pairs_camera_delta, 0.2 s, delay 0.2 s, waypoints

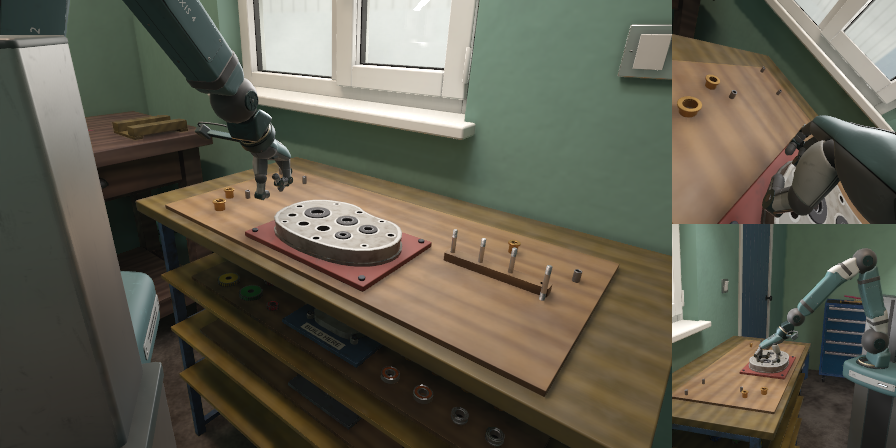R -125 -57 881, 0 91 41, 47 -36 81, 20, tips 17 23 106, 17 72 108, 6 44 75. Base. Camera 385, 1 -91 -41

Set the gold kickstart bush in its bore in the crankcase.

position x=-87 y=-13 z=+55 rotation rx=+0.5 ry=-10.7 rz=-4.3 grip=+1 thumb thumb_x=+0 thumb_y=-1 thumb_z=+1 index index_x=+0 index_y=+1 index_z=+0 middle middle_x=+0 middle_y=+0 middle_z=+0 | base forward=+0 left=+0 turn_left=-0.1
